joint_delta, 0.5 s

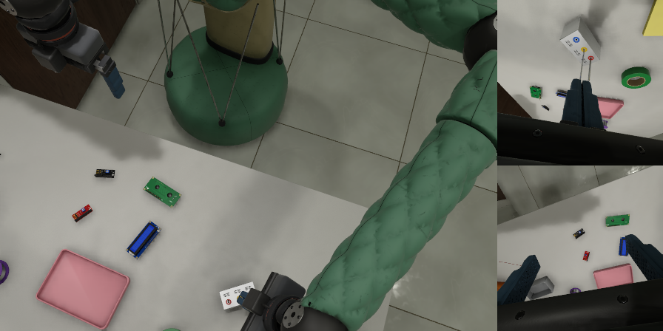R joints 112 19 -84 103 -67 97 -94, 632 110 305, 0 0 -100, 0 100 0, 110. L joints -56 121 47 82 139 -75 -85, 826 497 124, -3 -50 -87, 100 -6 0, 0. Torso joints 492. Camera 867 516 903, -33 -15 -93, -43 90 1

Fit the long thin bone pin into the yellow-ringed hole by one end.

R500500500499500500500500 L496499499502499505499499
